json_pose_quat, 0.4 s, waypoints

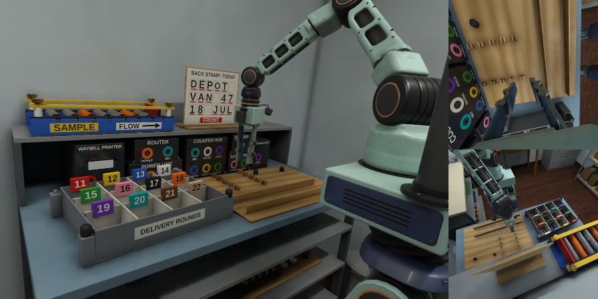R 524 -9 918, 0 1 -100, -100 -8 0, 37. Base. Camera -208 680 1171, 76 -61 -23, -61 -79 9
{"arm": {"position": [0.524, -0.009, 0.918], "rotation": [0.001, -0.733, 0.680, 0.004], "gripper": 0.037}, "base": [0.000, 0.000, 0.000]}

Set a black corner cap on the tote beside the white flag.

{"arm": {"position": [0.567, -0.155, 0.918], "rotation": [0.000, -0.733, 0.680, 0.002]}}
